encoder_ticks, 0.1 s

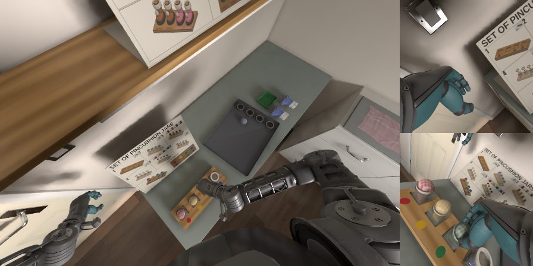R joints 21 47 -96 128 -14 -57 57, 188 -38 96, 1 0 -100, 70 72 0, 35, tips 15 21 124, 24 71 126, 6 71 125, -10 43 56. L joints -23 118 -41 138 -12 -45 134, 296 429 209, 0 2 -100, -96 -28 -1, 29, tips 15 -25 124, 24 -69 125, 6 -69 126, -10 -40 66. Torso joints 613. Base. Head -19 69. Camera 213 -18 872, 34 -12 -93, -33 -94 0
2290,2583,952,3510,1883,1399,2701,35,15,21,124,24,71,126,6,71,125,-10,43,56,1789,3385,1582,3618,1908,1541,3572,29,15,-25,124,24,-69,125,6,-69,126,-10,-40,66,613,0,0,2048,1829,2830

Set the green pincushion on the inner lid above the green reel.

2291,2582,952,3510,1884,1399,2700,37,15,19,124,24,73,126,6,73,125,-10,43,56,1789,3385,1582,3618,1909,1541,3572,29,15,-25,124,23,-69,126,6,-69,126,-10,-40,66,613,0,0,2048,1830,2829
